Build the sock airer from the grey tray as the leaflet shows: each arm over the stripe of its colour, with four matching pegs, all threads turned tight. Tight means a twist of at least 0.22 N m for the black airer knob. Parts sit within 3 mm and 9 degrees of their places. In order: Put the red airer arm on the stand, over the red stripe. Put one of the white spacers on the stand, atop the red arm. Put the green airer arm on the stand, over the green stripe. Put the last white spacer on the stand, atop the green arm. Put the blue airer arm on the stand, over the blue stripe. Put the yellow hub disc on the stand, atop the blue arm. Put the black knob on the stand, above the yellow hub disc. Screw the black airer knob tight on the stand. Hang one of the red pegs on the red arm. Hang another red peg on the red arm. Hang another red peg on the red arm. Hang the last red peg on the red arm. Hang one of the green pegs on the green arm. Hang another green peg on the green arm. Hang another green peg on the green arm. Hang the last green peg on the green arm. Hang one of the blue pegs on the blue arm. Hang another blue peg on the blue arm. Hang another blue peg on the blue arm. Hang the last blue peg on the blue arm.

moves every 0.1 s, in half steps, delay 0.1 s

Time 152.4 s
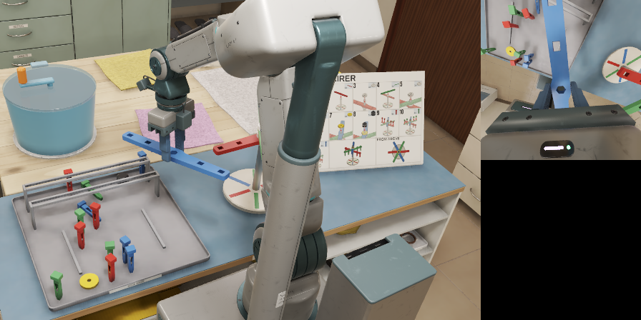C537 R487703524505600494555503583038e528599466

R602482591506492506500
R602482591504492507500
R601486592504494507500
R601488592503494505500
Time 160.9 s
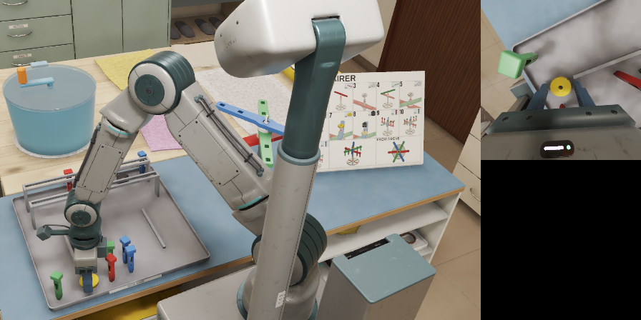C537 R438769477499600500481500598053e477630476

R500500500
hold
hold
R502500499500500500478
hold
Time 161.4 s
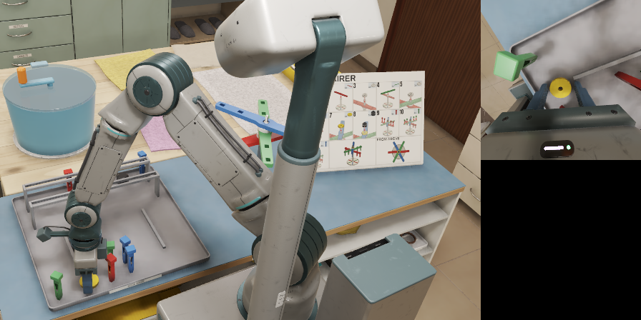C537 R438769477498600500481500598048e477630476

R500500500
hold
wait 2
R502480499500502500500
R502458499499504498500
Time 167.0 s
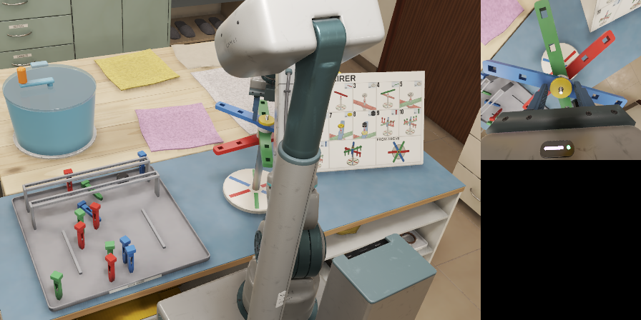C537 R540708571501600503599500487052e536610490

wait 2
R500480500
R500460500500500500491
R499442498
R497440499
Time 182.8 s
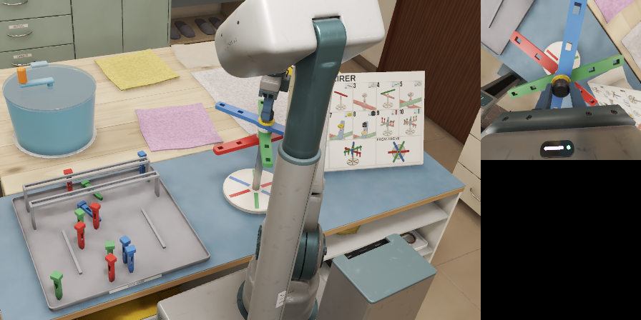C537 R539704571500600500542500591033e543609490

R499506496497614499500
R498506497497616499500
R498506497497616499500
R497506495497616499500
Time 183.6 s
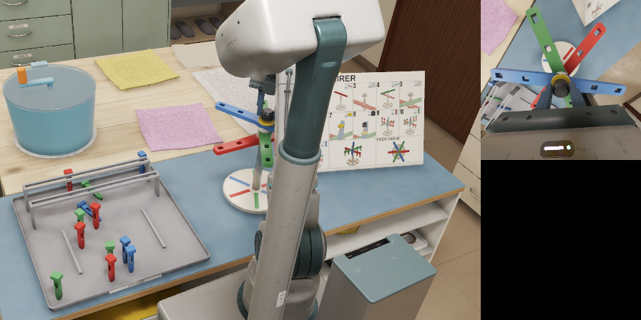C537 R540704571500600501593500462033e535609490

R495506496497616499500
R495506496497616499500
R493506497497614499500
R493506497496614501500
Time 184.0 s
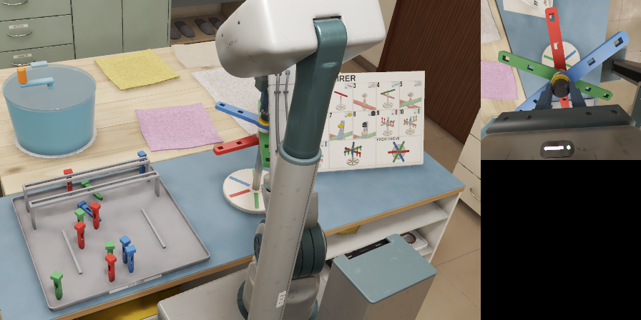C537 R540703571500600501527501404033e529610490

R493506497496616501500
R493506497496616501500
R492506498497612499500
R492506498497592499500
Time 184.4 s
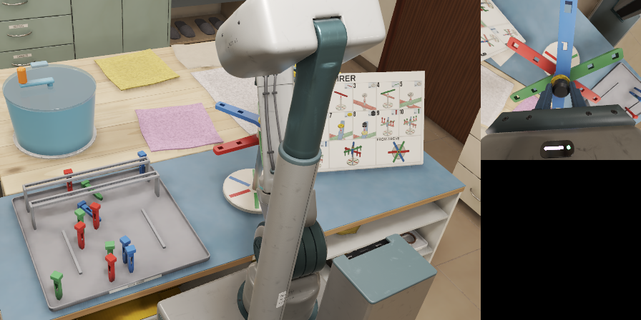C537 R540703570501600501449501414033e523611490

R493506500498566501500
R493506500498536501500
hold
hold
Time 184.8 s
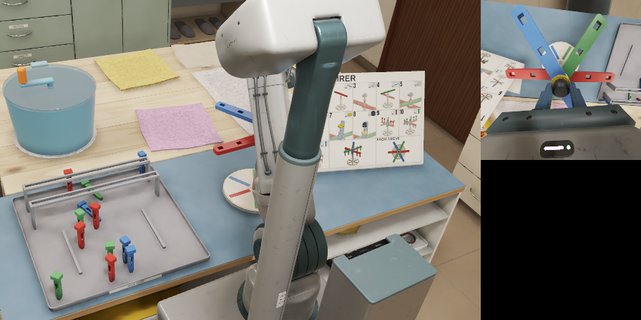C537 R540703570501600500420501440033e521612490

hold
R493506500499500503510
hold
hold
hold
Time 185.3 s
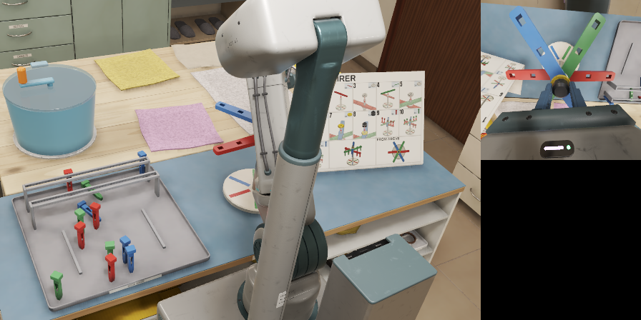C537 R540703570501600501419501441033e521612490

hold
hold
hold
hold
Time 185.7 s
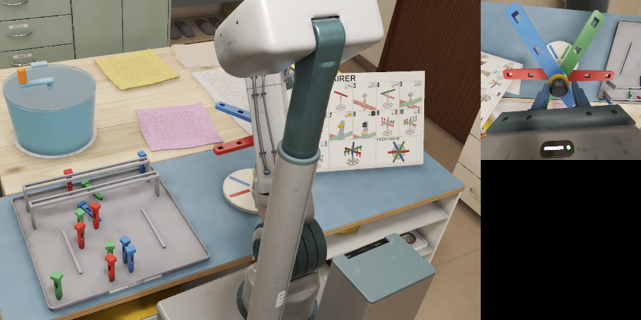C537 R539704570500600500420500441043e520612490

R502498499500486500500
R500500500500462500500
R503500501500432500500
R502500499501404502500
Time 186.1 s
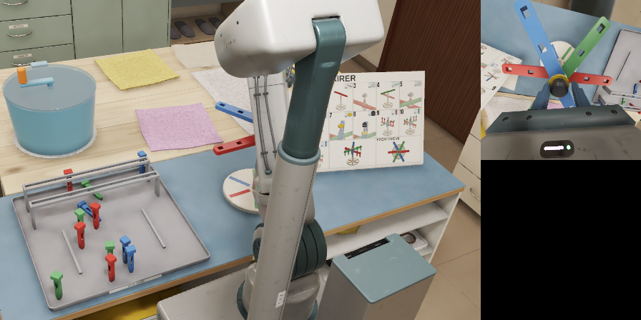C537 R539704570500600500437500422043e522612490

R500498500501388502500
R499498498501382502500
R498500501501380502500
R500500500501380502500
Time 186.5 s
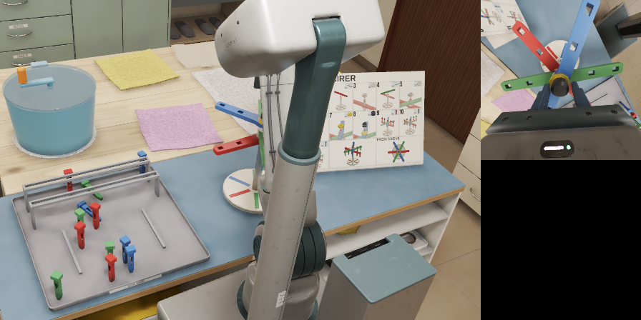C537 R539704570500600500514500401043e528610490

R501500502501382502500
R500500500501382502500
R500500500500382500500
R502498499502380499500
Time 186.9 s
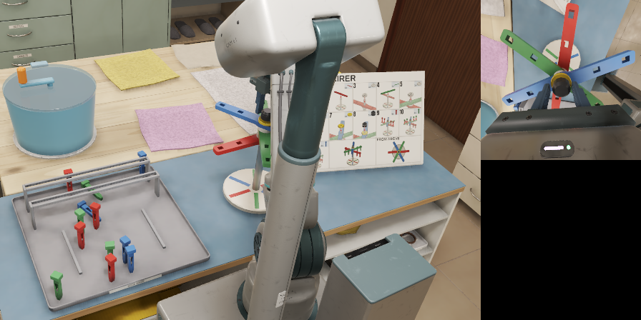C537 R539704570500600499583500445043e534610490

R502498499501380502500
R502500499501382502500
R500500500501382502500
R500500500500382500500
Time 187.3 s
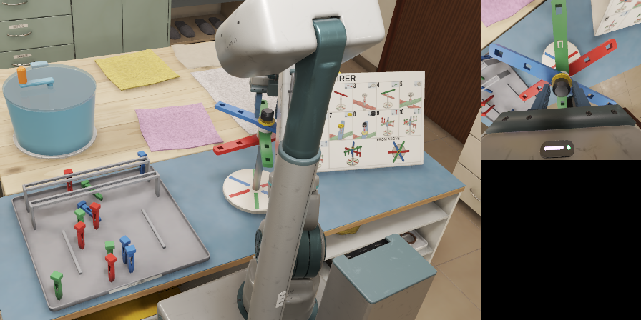C537 R539704570500600500597500526043e539609489

R500500500500382500500
R500500500500382500500
R500500500501382502500
R502500499501380502500e532502501
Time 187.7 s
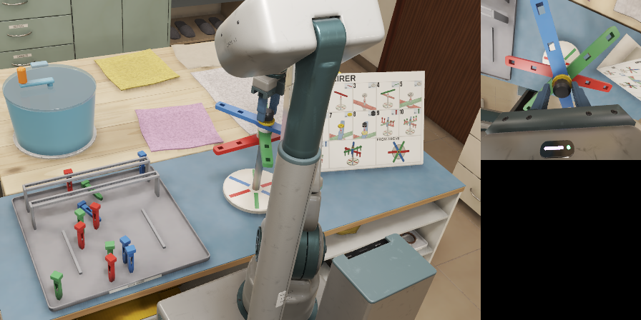C537 R539704570500600500554500584043e542609490

R502500499500380500500
R500500500500382500500
R498500501500382500500
R500500500501382502500
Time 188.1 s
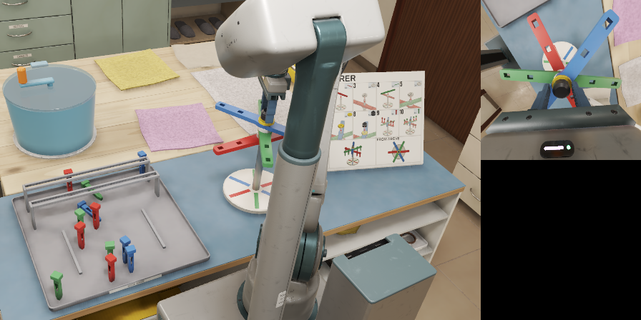C537 R539704570500600500462500593043e549610490

R503498501501394502500
R502498499500418500500
R500500500500448500494
hold
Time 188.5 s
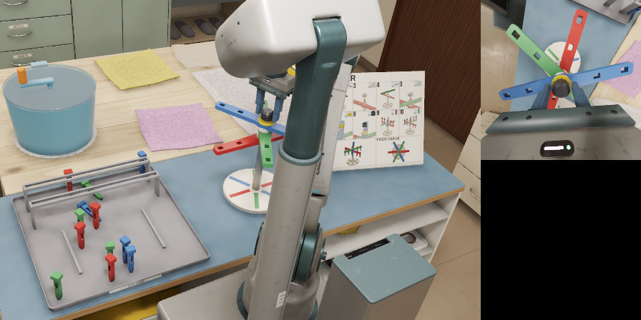C537 R539704570500600500416500555037e553610490

R500500500500494500494
hold
R500500500500500500494
hold
R500500500500516500494
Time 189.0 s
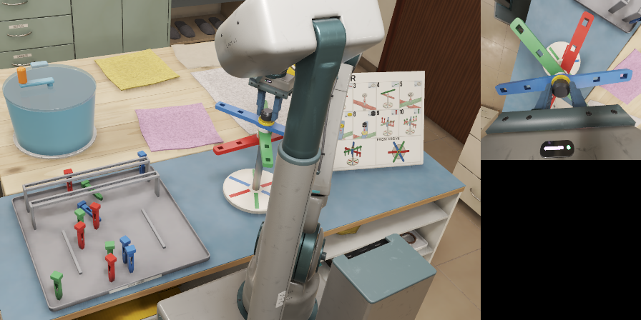C537 R539704570500600500415500552033e553610490

R499500498500540500500
R499500498500570500500
R499500498500596500500
R499500498500612500500
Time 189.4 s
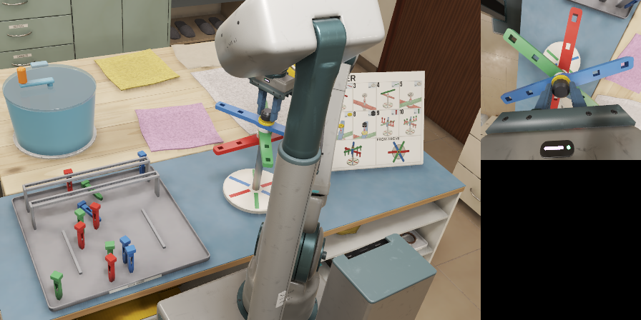C537 R539704570500600500438500579033e550610490

R499500498500618500500
R499500498499620498500
R499500498499620498500
R499500498499618498500
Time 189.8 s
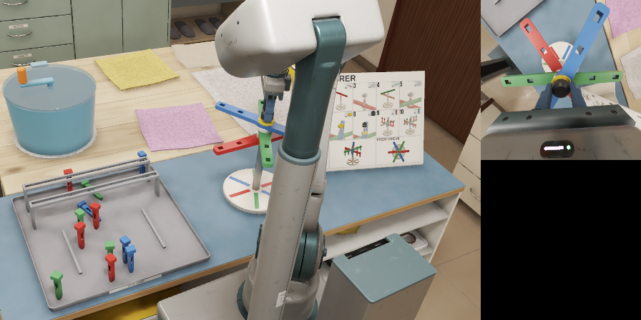C537 R539704571500600500517500599033e545609490

R498500497498618501500
R498500497498620501500
R498500497497620499500
R498500497497618499500
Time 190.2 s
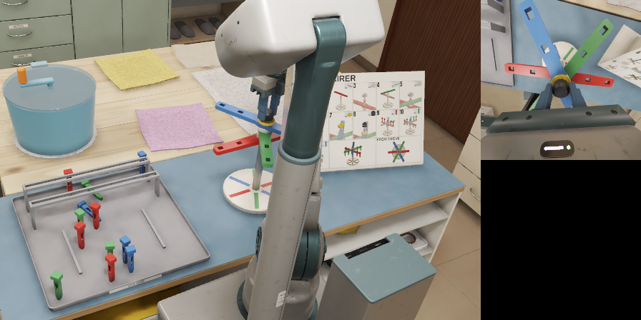C537 R539704571500600500585500552033e540609490

R498500497497618499500
R497502495497620499500
R497502495497620499500
R495502496497618499500
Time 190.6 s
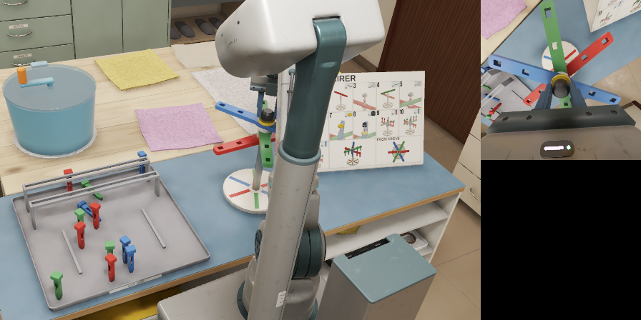C537 R540704571500600500596500471033e535609490

R495502496497618499500
R495502496497618499500
R495502496497618499500
R495502496497618499500
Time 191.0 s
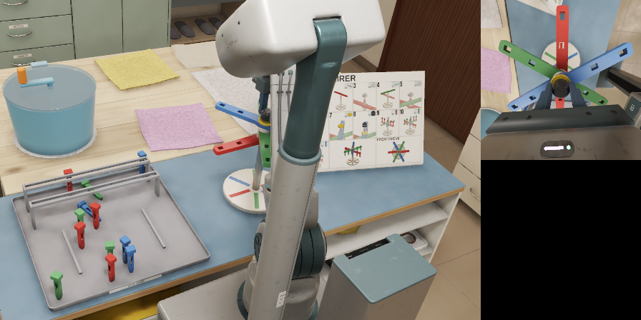C537 R540704571500600501542501409033e530610490

R493502497497620499500
R493502497496620501500
R493504497496618501500
R493504497496604501500
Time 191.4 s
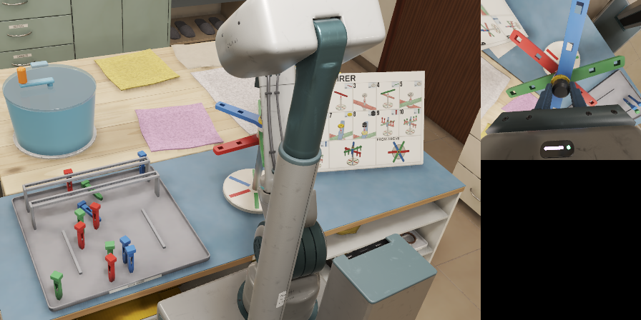C537 R540704570500600501459501409033e524611490

R493504497496582501500
R494504499498552501500
R494504499498524501500
hold
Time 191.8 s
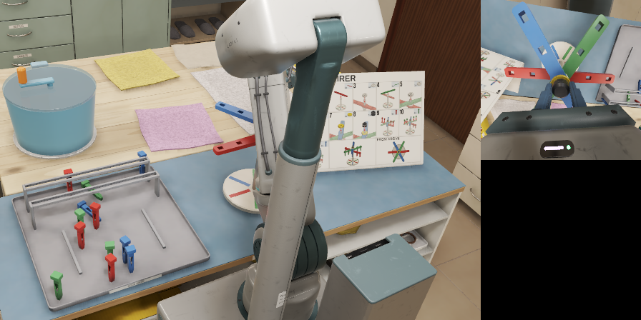C537 R540704570501600501421501439033e521612490

hold
R493504500498498501510
hold
hold
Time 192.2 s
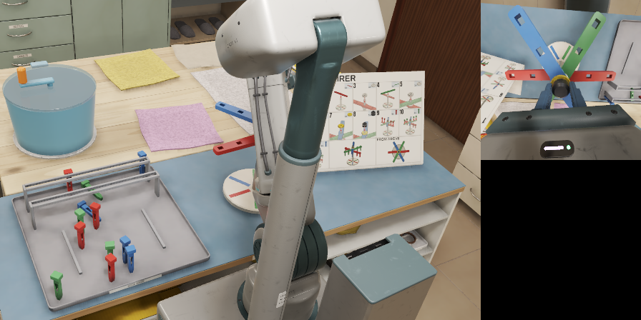C537 R539704570501600500419501441043e520612491

R502498499
R502498499500496500500
R502500499500474500500
R502500499501446502500
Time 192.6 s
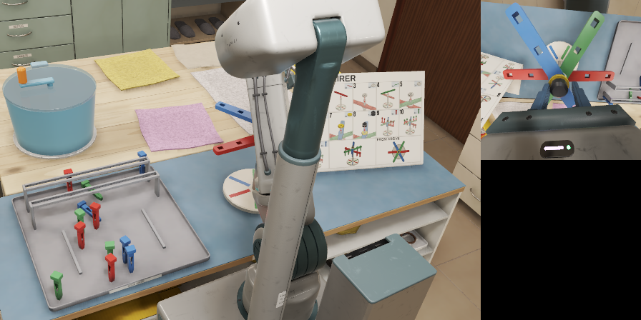C537 R539704570500600500421500439043e521612490

R503500501501416502500
R503498501501394502500
R498500501500384500500
R497498499501382502500
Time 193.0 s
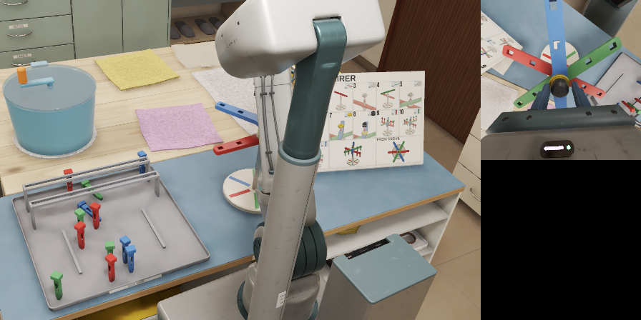C537 R539704570500600500472500404043e526611490

R500498500501382502500
R502498499501382502500
R500500500501380502500
R500500500501380502500
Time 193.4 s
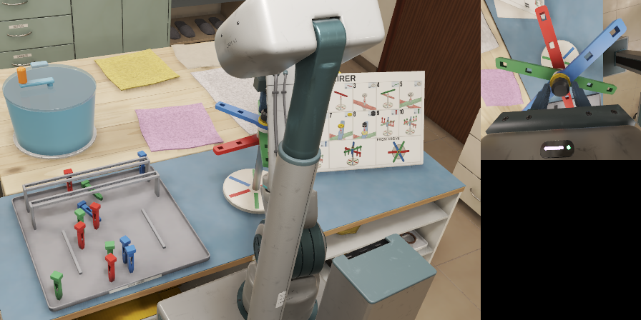C537 R539704570500600500544500410043e531610490

R500500500500382500500
R500500500500382500500
R500500500501382502500
R502498499501382502500
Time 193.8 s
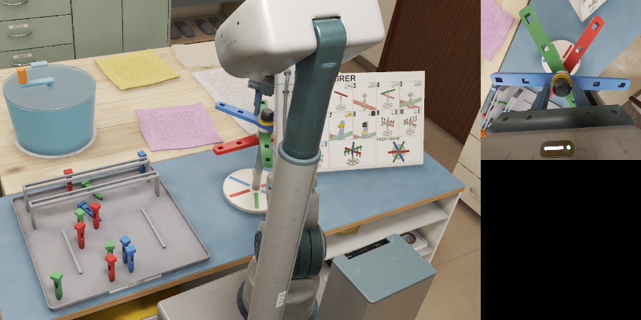C537 R539704570500600500599500484043e537609490

R502500499501382502500
R500500500500380500500
R500500500500380500500
R500500500500382500500
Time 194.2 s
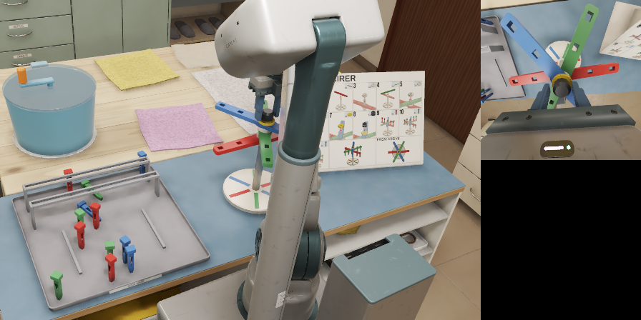C537 R539704570500600500577500564043e542609490

R500500500501382502500
R500500500501382502500
R502500499501382502500
R502500499500382500500e533504503
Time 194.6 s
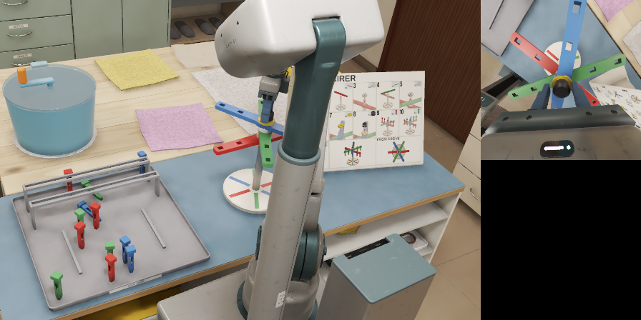C537 R539704570500600500514500599043e545609490

R500500500500382500500
R501498502500386500500
R500498500500406500500
R500500500501432502494
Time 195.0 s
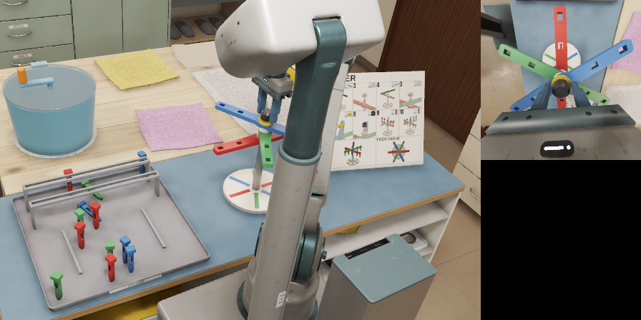C537 R539704570500600500436500577043e551610490

R500502500501462502500
hold
R500500500500498500494
hold
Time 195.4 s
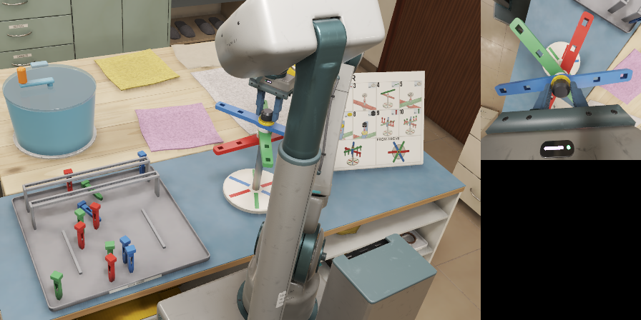C537 R539704570500600500415500552033e553610490

R500500500500502500494
hold
R500500500500500500494
R500500500500504500500
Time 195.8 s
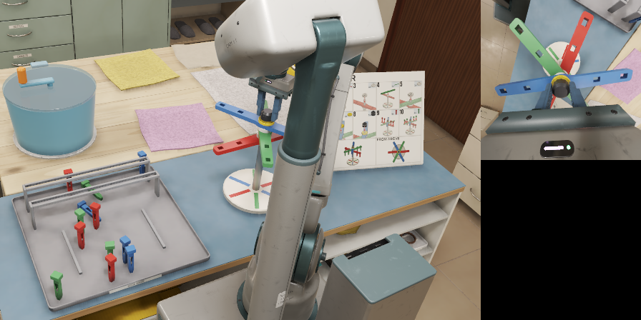C537 R539704570500600500415500553033e553610490

R500500500500526500500
R500500500499554498500
R500500500499584498500
R500500500499606498500
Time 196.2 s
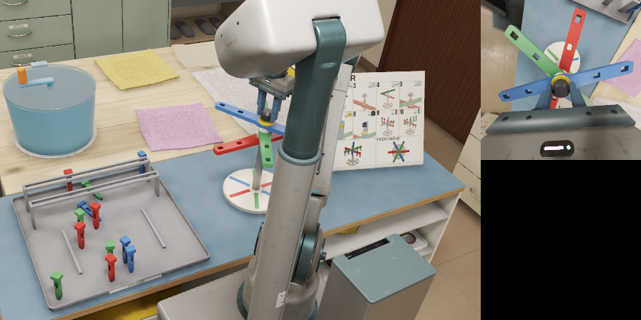C537 R539704570500600500431500573033e551610490

R499500498499616498500
R499500498499618498500
R499500498497618499500
R499500498497620499500
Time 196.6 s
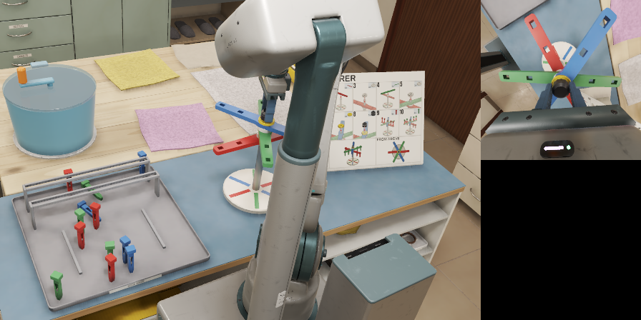C537 R539704571500600500506500600033e546609490

R499500498497620499500
R498500497497618499500
R498500497497618499500
R498500497498620501500
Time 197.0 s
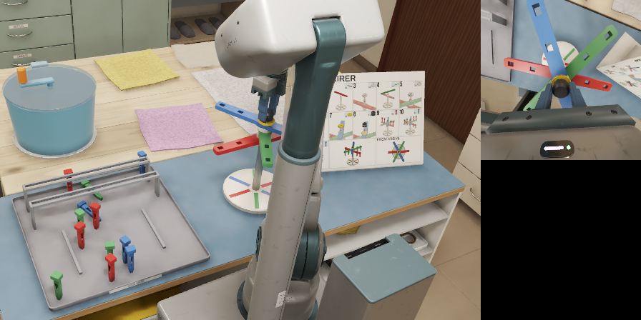C537 R539704571500600500579500561033e541609490

R498500497498620501500
R497502495497618499500
R497502495497618499500
R497502495497618499500
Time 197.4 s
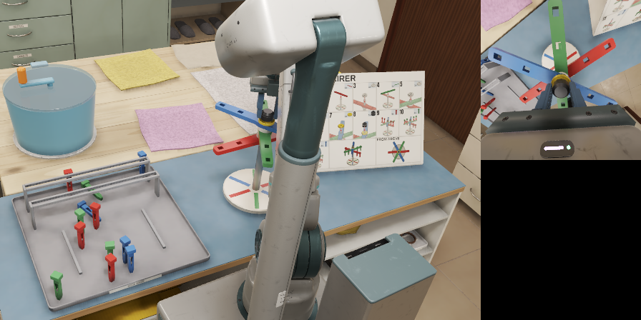C537 R540704571500600500598500481033e536609490

R495502496497618499500
R495502496497618499500
R495502496497620499500
R495502496497620499500
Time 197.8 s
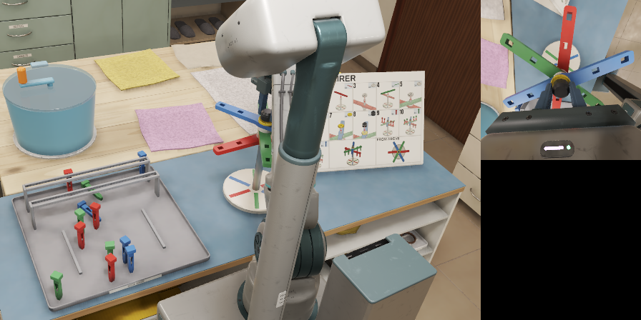C537 R540704571500600500551500414033e531610490

R493502497497618499500
R493502497497618499500
R493502497496618501500
R493504497496614501500
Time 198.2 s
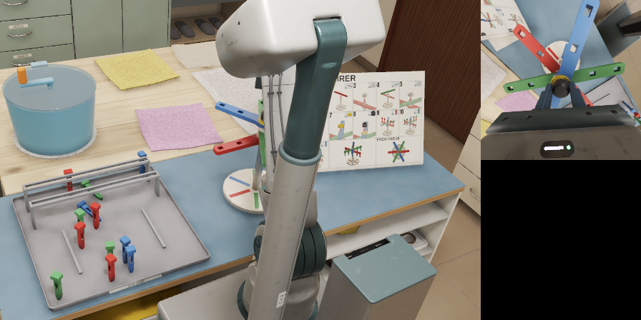C537 R540704571500600501469501405033e525611490

R493504497496594501500
R493504500496568501500
R493504500497536502500
hold
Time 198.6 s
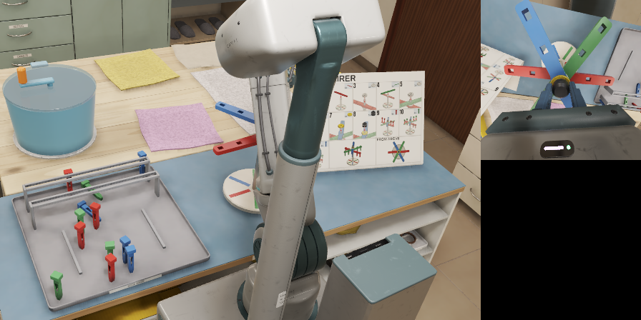C537 R540704570501600501423501436033e522612490

hold
R493504500498500501510
hold
hold
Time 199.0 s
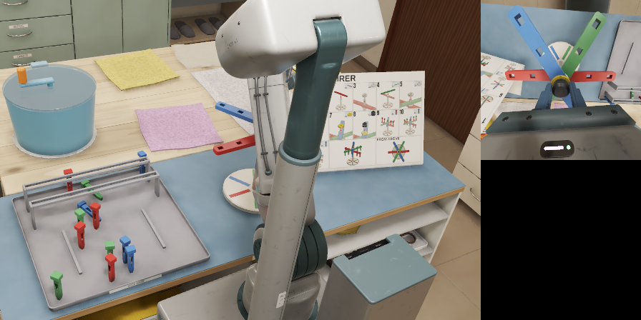C537 R540704570501600500419501442033e521612490

hold
R502498499499494503500
R502500499501472502500
R502500499500446500500
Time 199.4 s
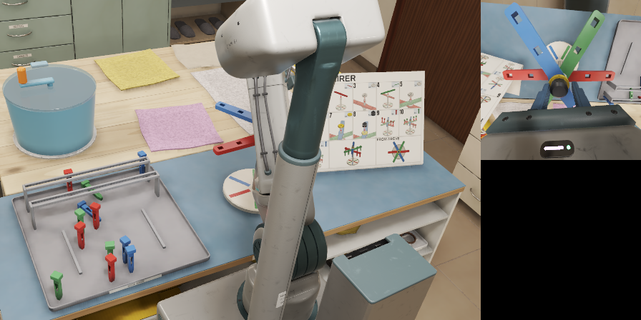C537 R539705570500600500421500439043e522612490

R502500499500416500500
R500498500501394502500
R500498500501384502500
R500498500501382502500
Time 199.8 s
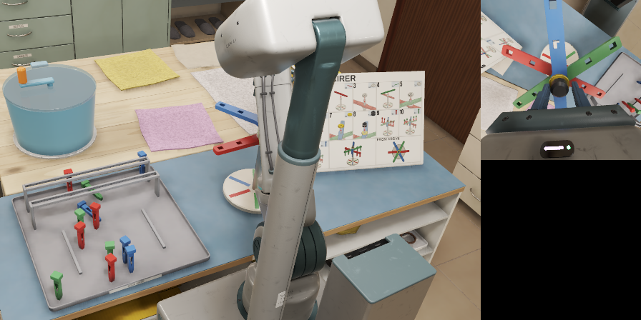C537 R539705570500600500472500404043e527611490

R498500501501380502500
R501500502501380502500
R502500499501382502500
R502498499501382502500
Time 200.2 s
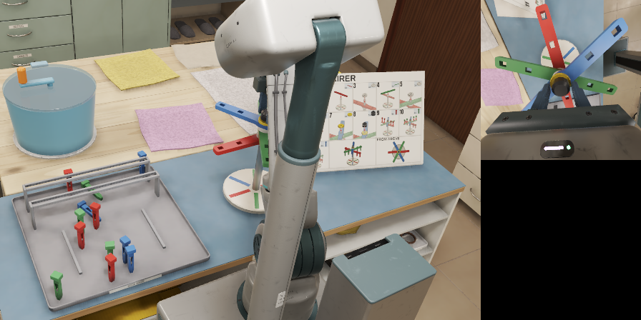C537 R539705570500600500545500411043e531610490

R500500500500382500500
R500500500500382500500
R500500500501382502500
R500498500501382502500
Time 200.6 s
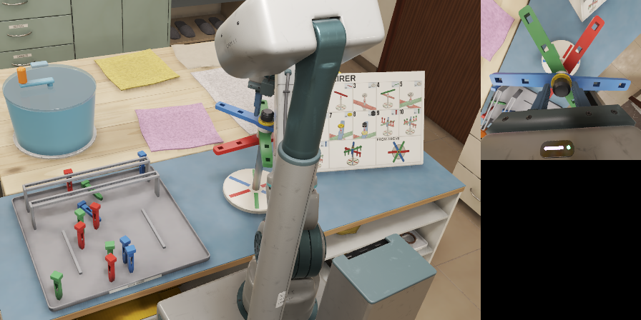C537 R539705570500600499596499474043e536610490

R502498499501382502500
R500500500500380500500
R500500500500380500500
R500500500501382502500
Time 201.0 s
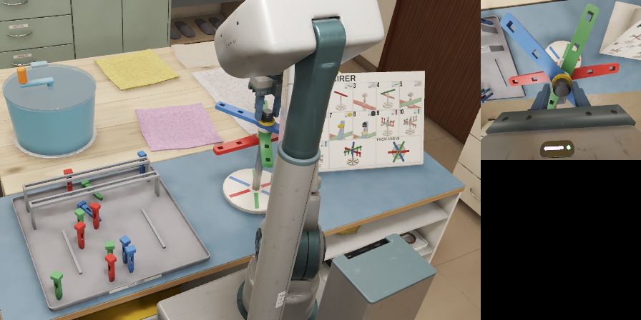C537 R539705570500600500577500564043e542609490

R502500499501382502500
R502500499500382500500
R500500500500382500500
R501500502500382500500
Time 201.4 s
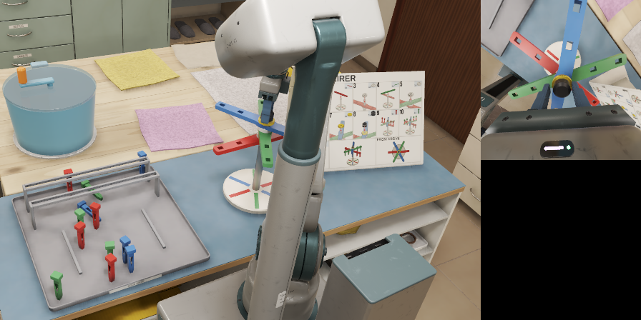C537 R539705570500600500504500600043e547609490

R501500502501382502500
R500500500501386502500
R500500500500406500500
R500500500500430500494
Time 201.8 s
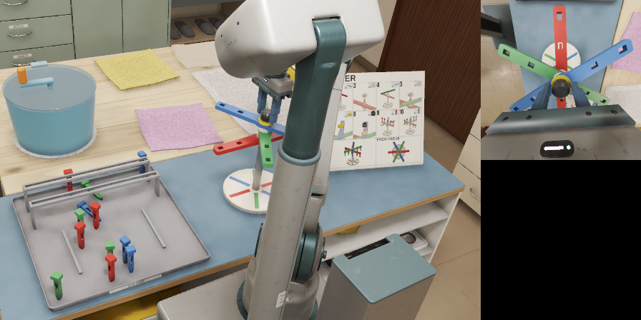C537 R539705570500600500430500571043e551610490

R500500500500462500500
R500500500500486500494
hold
R500500500500502500494
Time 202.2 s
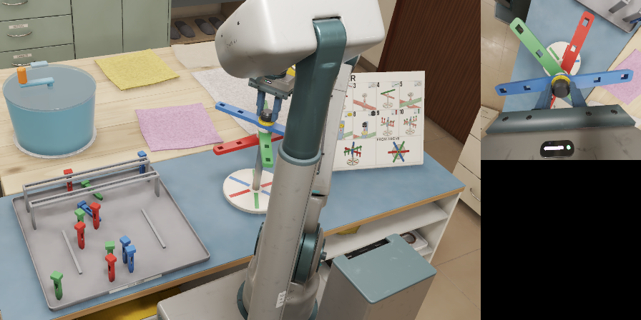C537 R539705570500600500415500552034e552610490

hold
R500500500500506500494
R500500500500526500500
R500500500500554500500
